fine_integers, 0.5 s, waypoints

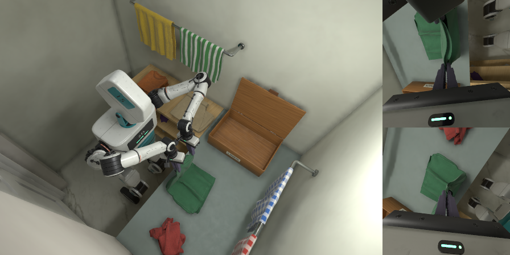R 396 2 1027, 26 -1 -97, -92 -31 -25, 4. L 400 139 1026, 26 -1 -97, -96 4 -26, 5. Base. Camera 678 -376 2303, -26 44 -86, 82 57 5
39595,218,102708,-24070,17482,-3234,419,40037,13930,102644,-20432,21208,-2810,521,0,0,0

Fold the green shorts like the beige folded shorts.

41865,111,100976,-23882,17973,-2898,112,42287,13815,100882,-20544,21307,-2584,0,31,0,0
